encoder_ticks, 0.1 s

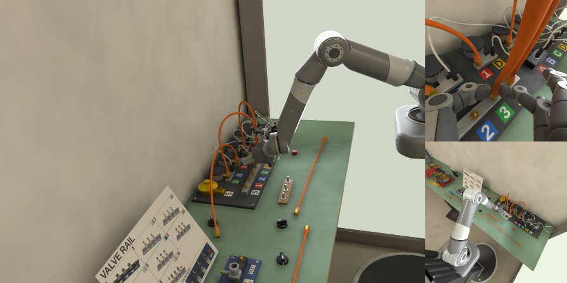R joints -17 56 -1 101 97 -52 73, 718 -16 77, 53 -58 -62, -73 -68 2, 9, tips 0 -20 158, 30 93 177, 0 13 161, -30 94 177. Torso joints 878. Base. Camera 272 1548 1019, 33 -82 -46, -94 -32 -12
1857,2690,2034,3196,3157,1460,2880,9,0,-20,158,30,93,177,0,13,161,-30,94,177,878,0,0,2048

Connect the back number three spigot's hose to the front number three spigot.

1857,2697,2034,3190,3156,1461,2883,0,0,-6,150,30,94,176,0,-8,147,-30,93,177,878,0,0,2048
